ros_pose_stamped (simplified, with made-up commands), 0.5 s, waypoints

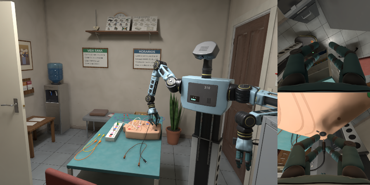R 32 -411 132, 18 41 -90, -91 40 0, 17, tips 18 -16 132, 19 17 131, -19 12 131, -19 -11 131. L 368 318 208, -1 10 -99, 100 1 0, 24, tips 19 20 131, 19 -20 131, -19 -20 131, -19 20 131. Base. Camera 1286 400 693, -77 -61 -19, -63 78 2
right_pose: {position: {x: 0.0321, y: -0.4113, z: 0.1324}, orientation: {x: -0.532, y: 0.816, z: 0.125, w: 0.190}}
right_gripper: {position: 0.0166}
right_thumb: {thumb_x: 0.0183, thumb_y: -0.0162, thumb_z: 0.1316}
right_index: {index_x: 0.0186, index_y: 0.0166, index_z: 0.1314}
right_middle: {middle_x: -0.0186, middle_y: 0.0116, middle_z: 0.1314}
right_ring: {ring_x: -0.0186, ring_y: -0.0108, ring_z: 0.1308}
left_pose: {position: {x: 0.3681, y: 0.3177, z: 0.2080}, orientation: {x: -0.704, y: -0.708, z: -0.034, w: 0.038}}
left_gripper: {position: 0.0235}
left_thumb: {thumb_x: 0.0187, thumb_y: 0.0200, thumb_z: 0.1312}
left_index: {index_x: 0.0186, index_y: -0.0197, index_z: 0.1310}
left_middle: {middle_x: -0.0186, middle_y: -0.0196, middle_z: 0.1315}
left_ring: {ring_x: -0.0186, ring_y: 0.0202, ring_z: 0.1313}
base: {forward: 0.0000, left: 0.0000, turn_left: 0.000}

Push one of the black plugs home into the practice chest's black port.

right_pose: {position: {x: 0.0328, y: -0.4114, z: 0.1205}, orientation: {x: -0.533, y: 0.816, z: 0.123, w: 0.187}}
right_gripper: {position: 0.0167}
right_middle: {middle_x: -0.0186, middle_y: -0.0013, middle_z: 0.1252}
right_ring: {ring_x: -0.0186, ring_y: 0.0021, ring_z: 0.1248}
left_pose: {position: {x: 0.3682, y: 0.3179, z: 0.2078}, orientation: {x: -0.704, y: -0.708, z: -0.034, w: 0.038}}
left_index: {index_x: 0.0186, index_y: -0.0198, index_z: 0.1309}
left_ring: {ring_x: -0.0186, ring_y: 0.0201, ring_z: 0.1313}
base: {forward: -0.0001, left: 0.0000, turn_left: 0.000}
